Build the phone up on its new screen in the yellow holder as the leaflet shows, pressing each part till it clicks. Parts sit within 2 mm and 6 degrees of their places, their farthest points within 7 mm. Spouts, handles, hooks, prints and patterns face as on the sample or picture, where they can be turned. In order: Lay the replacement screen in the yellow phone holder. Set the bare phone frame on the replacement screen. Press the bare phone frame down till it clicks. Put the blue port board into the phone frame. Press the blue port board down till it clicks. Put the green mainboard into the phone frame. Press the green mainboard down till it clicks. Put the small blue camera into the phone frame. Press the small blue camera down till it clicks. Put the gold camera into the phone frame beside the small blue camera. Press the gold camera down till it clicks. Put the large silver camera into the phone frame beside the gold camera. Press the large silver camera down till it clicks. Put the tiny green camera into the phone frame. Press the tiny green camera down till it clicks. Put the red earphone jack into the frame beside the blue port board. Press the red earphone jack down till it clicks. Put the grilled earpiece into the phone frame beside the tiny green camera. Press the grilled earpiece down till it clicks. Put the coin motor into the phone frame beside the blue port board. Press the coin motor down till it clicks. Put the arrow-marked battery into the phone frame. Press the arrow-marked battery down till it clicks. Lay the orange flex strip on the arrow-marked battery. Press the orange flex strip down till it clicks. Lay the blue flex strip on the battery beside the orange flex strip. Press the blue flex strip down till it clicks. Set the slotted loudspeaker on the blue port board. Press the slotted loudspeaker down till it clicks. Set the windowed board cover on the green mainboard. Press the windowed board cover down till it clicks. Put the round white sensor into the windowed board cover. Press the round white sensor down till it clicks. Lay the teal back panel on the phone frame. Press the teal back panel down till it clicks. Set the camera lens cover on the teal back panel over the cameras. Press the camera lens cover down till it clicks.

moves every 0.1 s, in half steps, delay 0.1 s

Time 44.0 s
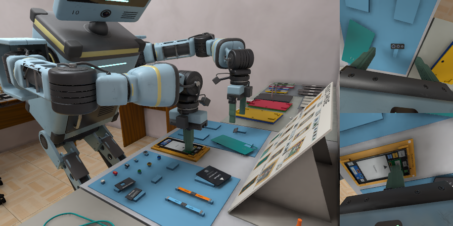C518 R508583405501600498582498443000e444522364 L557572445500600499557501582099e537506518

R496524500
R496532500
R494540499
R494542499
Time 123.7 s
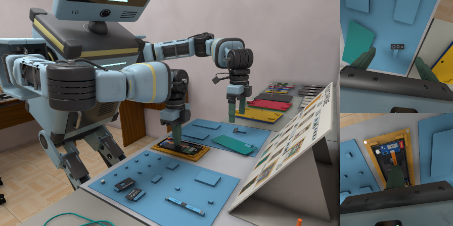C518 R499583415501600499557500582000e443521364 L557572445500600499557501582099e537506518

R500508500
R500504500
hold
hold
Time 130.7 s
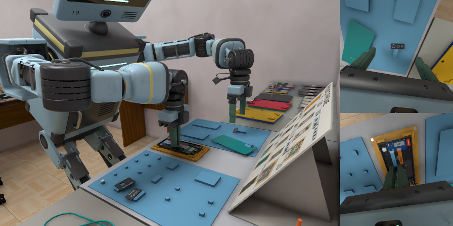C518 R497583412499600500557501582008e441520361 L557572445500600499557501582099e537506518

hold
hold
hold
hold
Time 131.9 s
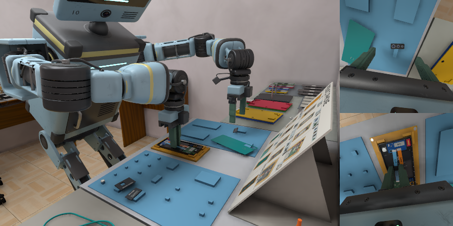C518 R497583412499600500557500582013e441520361 L557572445500600499557501582099e537506518

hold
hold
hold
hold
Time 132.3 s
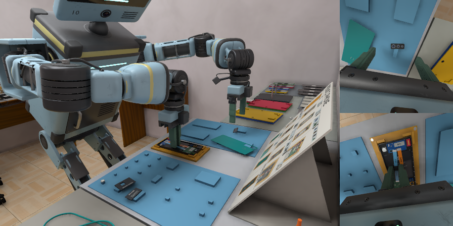C518 R497583412499600500557500582013e441520361 L557572445500600499557501582099e537506518

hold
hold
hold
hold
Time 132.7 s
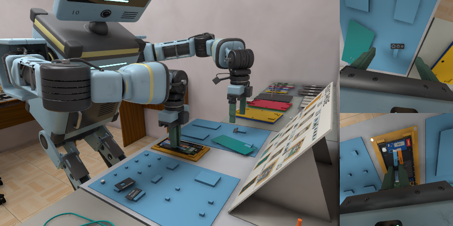C518 R497583412499600500557500582013e441520361 L557572445500600499557501582099e537506518

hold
R498500499497502501500
hold
R500502500
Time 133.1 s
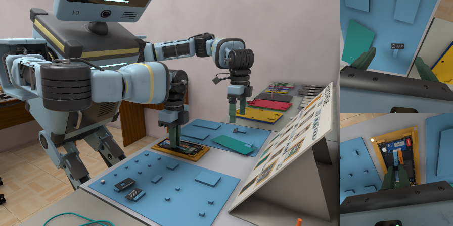C518 R497583412499600499558502582013e441520362 L557572445500600499557501582099e537506518

hold
R500502500500500500496
hold
hold
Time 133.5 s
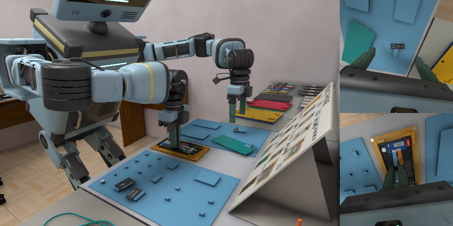C518 R497583412499600499558502582008e442520362 L557572445500600499557501582099e537506518

R500502500500500500497
hold
hold
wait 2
R500502500500500500505
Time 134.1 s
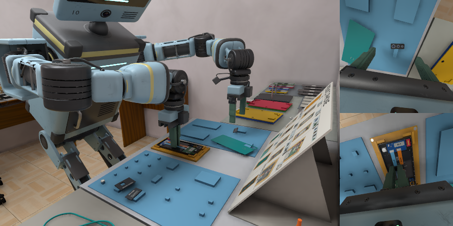C518 R497583412499600499558501582008e442520362 L557572445500600499557501582099e537506518

hold
hold
hold
hold
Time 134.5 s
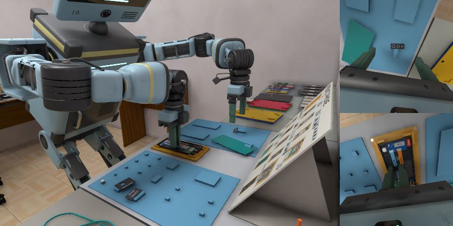C518 R497583412499600499558501582013e441520362 L557572445500600499557501582099e537506518

hold
hold
hold
hold
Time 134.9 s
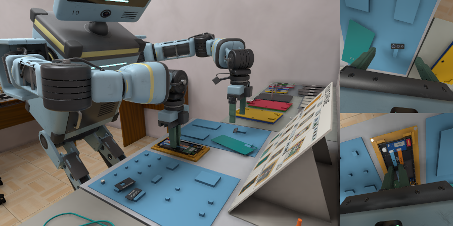C518 R497583412499600499558501582013e441520362 L557572445500600499557501582099e537506518

hold
hold
hold
hold
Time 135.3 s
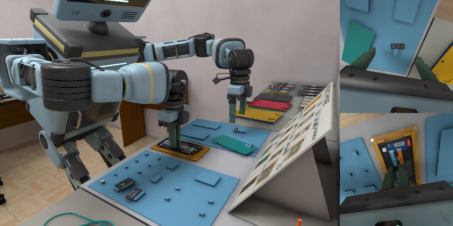C518 R497583412499600499558501582013e441520362 L557572445500600499557501582099e537506518

R500496500
R500494500500500500488
R498494499
R497498496
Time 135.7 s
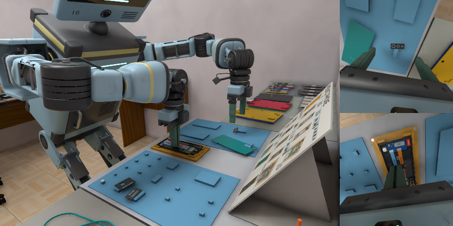C518 R497582412499600499558501582000e441520361 L558572445500600499557501582099e537506518

R499504497
R498508499
R500506500
R500504500
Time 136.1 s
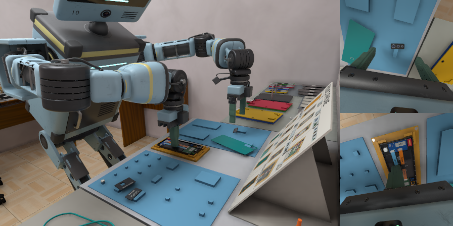C518 R497583412500600499558501582000e441520361 L557572445500600499557501582099e537506518

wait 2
R498514499
R496524500
R494534499
R492542498
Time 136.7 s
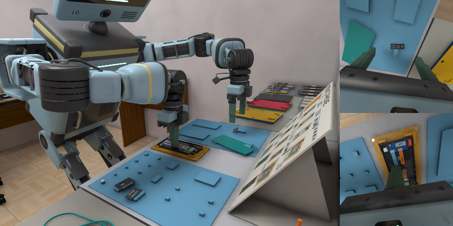C518 R497583412501600499558501582000e441520361 L557572445500600499557501582099e537506518

R492544498
R492540498
R496524500
R498508499e505496504
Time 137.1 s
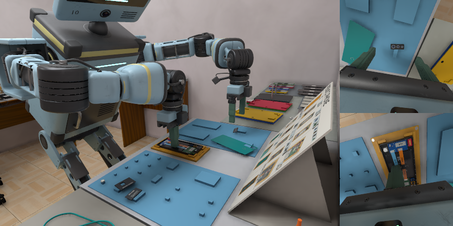C518 R497583412501600499558500582000e440521361 L557572445500600499557501582099e537506518

R500506500
R500504500
hold
hold
R500496500
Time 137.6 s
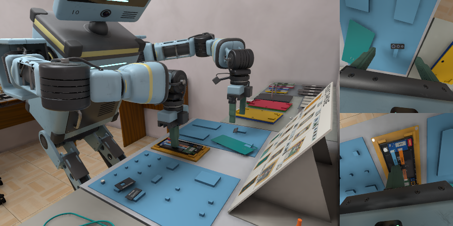C518 R497583412500600499558501582000e441520361 L557572445500600499557501582099e537506518

R497490496
R492484480
R482486460500498500540
R474490439500496500540
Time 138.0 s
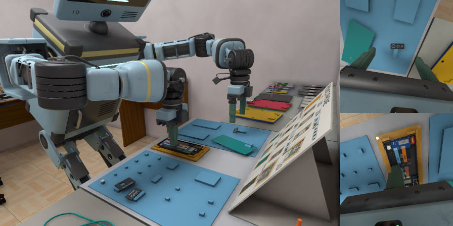C518 R496581409499600499558501582000e440519360 L558572445500600499557501582099e537506518

R467492422500496500540
R461494407500498500533e428490447
R458496399500498500500e419488447
R459498398500496500500e418492453
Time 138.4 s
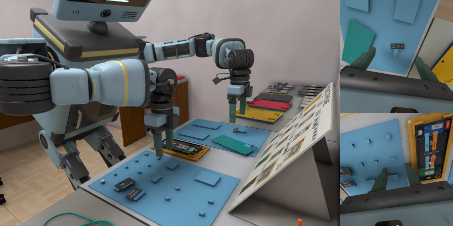C518 R487579388500600499556501583048e423517347 L557572445500600499557501582099e537506518

R455500396500496500500e417496460
R456502398500496500500e420498468
R458504399500496500500e426498475
R463506408
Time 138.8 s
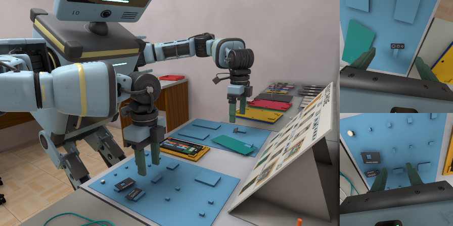C518 R478579369500600500553500585048e409516341 L557572445500600499557501582099e537506518

R467510422500498500500
R477510447
R486510469497498501500
R495506487
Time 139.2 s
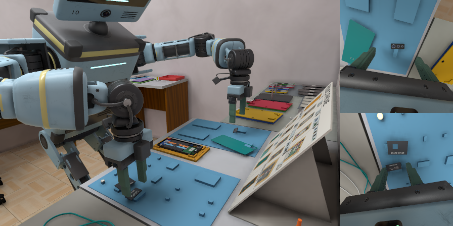C518 R471581354500600500552500586048e397517338 L557572445500600499557501582099e537506518

R500504496500500500500
R500500500
hold
hold
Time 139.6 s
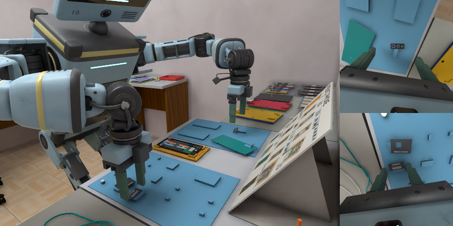C518 R471581353500600499551500586048e397517338 L557572445500600499557501582099e537506518

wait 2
R499508502
R499516502
R499518502500502500500
R500512500
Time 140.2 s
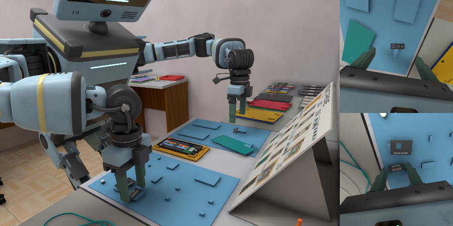C518 R471584354500600499552500585048e397518338 L557572445500600499557501582099e537506518

R500506500
hold
hold
R502500501500500500488
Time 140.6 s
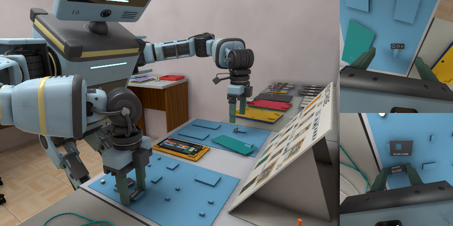C518 R471585354500600499552500585048e397519338 L557572445500600499557501582099e537506518

hold
R500500500
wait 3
R499490497
R500482500499498502500
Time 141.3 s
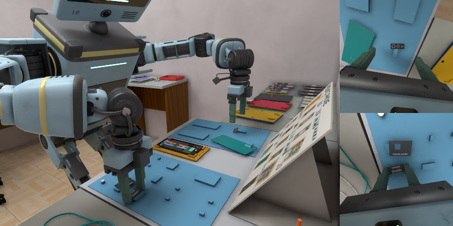C518 R471585354500600500552500585039e397519338 L558572445500600499557501582099e537506518

R501478507497486501500
R505486522500470500500
R508492533500456500500e514490503
R510494543500446500500e522490504
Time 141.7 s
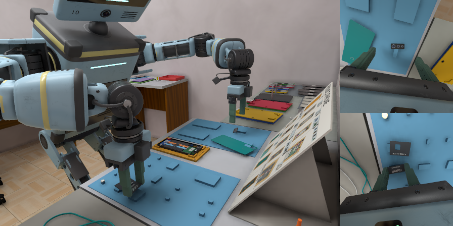C518 R472581357500600499539501592039e399517338 L557572445500600499557501582099e537506518

R513494551502436501500e524496505
R513496555502432501500e528500507
R515496556501430498500e531498509
R515498556501430498500e533498510
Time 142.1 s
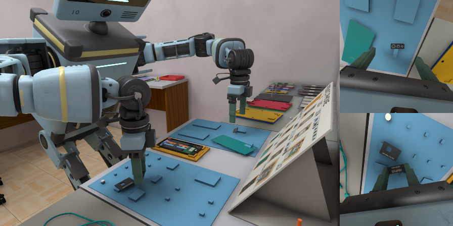C518 R475580368500600499491501600039e405516340 L557572445500600499557501582099e537506518

R515496556502428501500e537498511
R515498556502428501500e538500514
R515498556500430500500e538500514
R513498555500430500500e538498514
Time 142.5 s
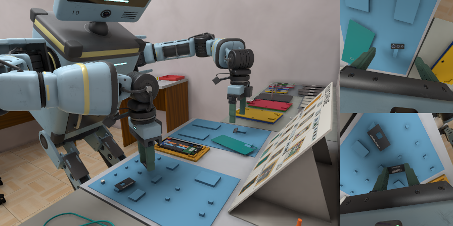C518 R478579380500600500441500581039e413516343 L558572445500600499557501582099e537506518

R512500557500428500500e539500517
R515498556501428498500e538496518
R515500556501430498500
R513502555500430500500
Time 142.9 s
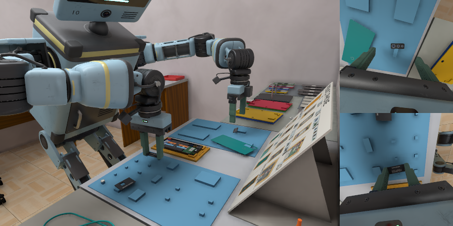C518 R481579391500600500411500545039e420515346 L558572445500600499557501582099e537506518

R513500555500428500500
R515500556500430500500
R514502558500430500500
R513502555500430500500e542496532
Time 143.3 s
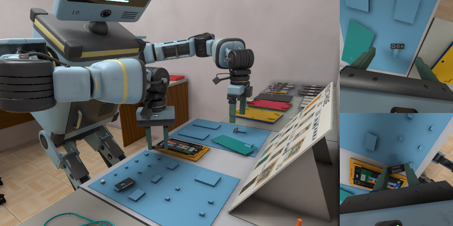C518 R484579403500600500400499493039e429516351 L557572445500600500557501582099e537506518

R513502555501428498500e541494534
R513502555501428498500
R513506551500434500500
R511508541500444500500
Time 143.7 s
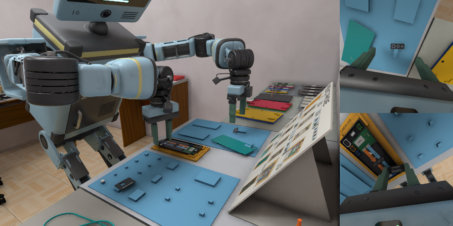C518 R487580415500600499418499443039e438516358 L557572445500600500557501582099e537506518

R507508528500458500500
R504506515501474498500
R501504507501486498500
R501502503500496500500
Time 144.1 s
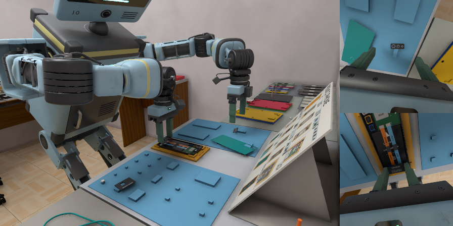C518 R489582422500600499441499419039e442517362 L558572445500600499557501582099e537506518

hold
hold
hold
R499502497502500501500
R499506497503500504500
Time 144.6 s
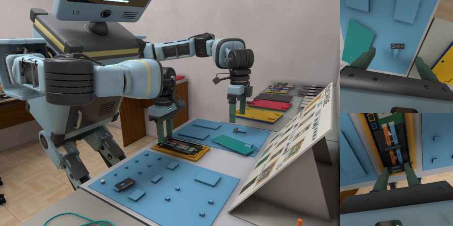C518 R489582422500600499442499418039e443518363 L557572445500600499557501582099e537506518

R498506499
R500504500
hold
R500502500500500500510
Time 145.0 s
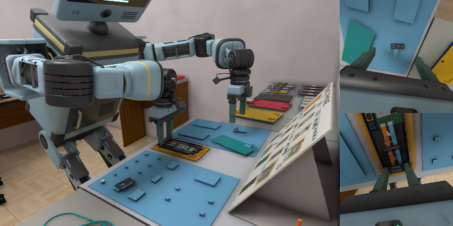C518 R489583422498600500442499418039e442518363 L557572445500600499557501582099e537506518

R500502500500500500505
hold
R500500500
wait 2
R500496500
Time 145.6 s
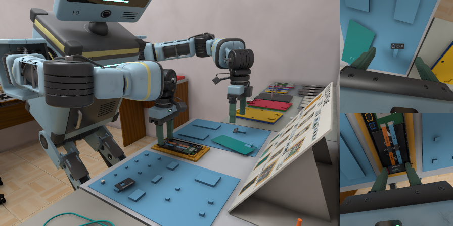C518 R489583422498600500442499418044e442519363 L557572445500600499557501582099e537506518

R500492500500500500460
R500494500500500500460
R499498502500500500462
hold
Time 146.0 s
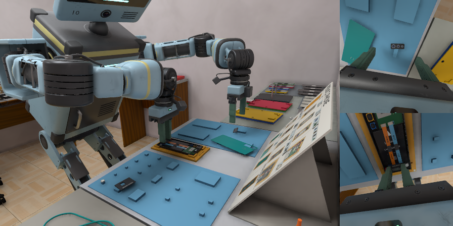C518 R489582422498600500442499418016e442518362 L557572445500600499557501582099e537506518

R500500500
hold
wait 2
R500502500
R500506500
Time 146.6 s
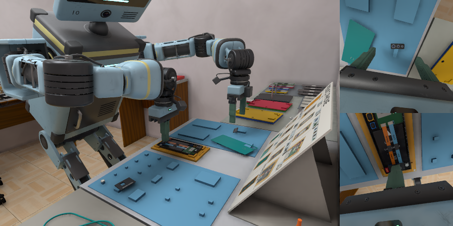C518 R489582422498600500442499418000e442518362 L557572445500600499557501582099e537506518

R500508500
hold
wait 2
R496514500
R494524499
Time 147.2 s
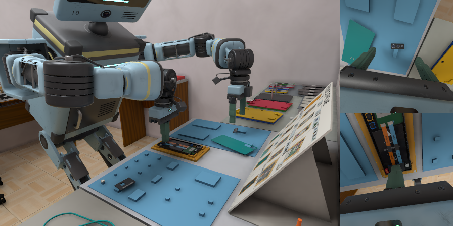C518 R489583422498600500442499418000e442519363 L557572445500600499557501582099e537506518

R492534498e498512499
R492542498
R490542497
R490540497
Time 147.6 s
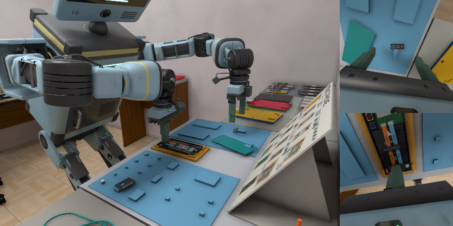C518 R489583422501600500442500418000e442518362 L557572445500600499557501582099e537506518

R494524499
R498508499
R498504499
hold
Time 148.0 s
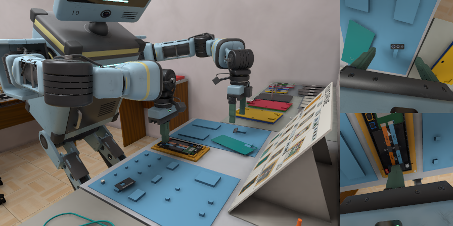C518 R489583422499600500442499418000e442518362 L557572445500600500557501582099e537506518

hold
hold
R498496499
R497490496
